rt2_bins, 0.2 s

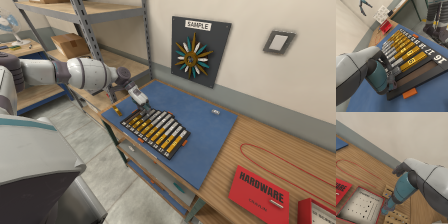R 556 -414 319, 0 0 -100, 100 0 0, 119, tips 21 -14 152, 30 130 154, 6 130 155. L 539 538 44, 15 -11 -98, -3 99 -12, 5, tips 24 -41 133, 27 -76 135, 9 -55 80. Base. Head 39 44. Camera 168 51 619, 56 45 -70, 63 -78 0

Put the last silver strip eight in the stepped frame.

0 128 128 128 128 128 128 0 128 128 128 128 128 128 128 128 128 126 128 125 123 127 128 255 128 128 128 128 128 128 128 128 128 128 128 128 128 128
